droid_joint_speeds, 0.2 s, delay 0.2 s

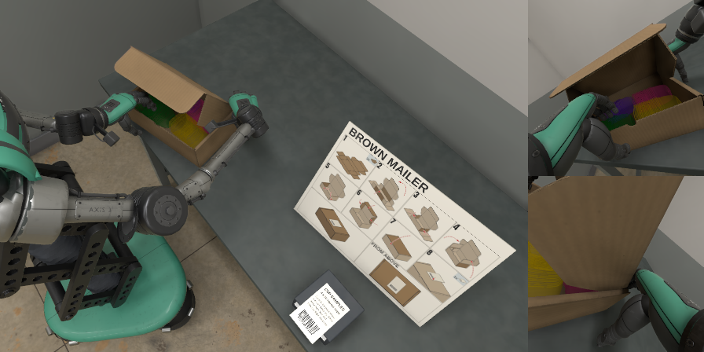R joints 45 19 -46 55 86 -52 -63, 578 -59 875, 8 20 -98, 39 89 21, 96, tips 15 -13 123, 21 106 124, 4 106 125, -13 107 121, -28 105 102. L joints -4 20 -55 125 -50 -85 80, 348 52 934, 41 1 -91, -84 -39 -38, 61, tips 15 -9 124, 21 -85 125, 4 -85 125, -13 -85 121, -27 -86 110. Torso joints 375. Base. Camera 198 -655 1794, 31 38 -87, 79 -61 2

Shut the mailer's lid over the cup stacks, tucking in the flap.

[0.00, 0.00, 0.00, 0.00, 0.00, 0.00, 0.00, 0.00, 0.000, 0.000, 0.000, 0.000, 0.000, 0.000, 0.000, 0.000, 0.000, 0.000, 0.000, 0.000, 0.000, 0.000, 0.000, 0.08, -0.10, -0.19, 0.29, 0.20, -0.23, -0.73, 0.40, 0.000, 0.006, 0.000, 0.000, -0.007, -0.004, 0.000, 0.000, 0.000, 0.000, 0.000, 0.000, 0.000, 0.000, 0.000, 0.000, 0.000, 0.000, 0.00]
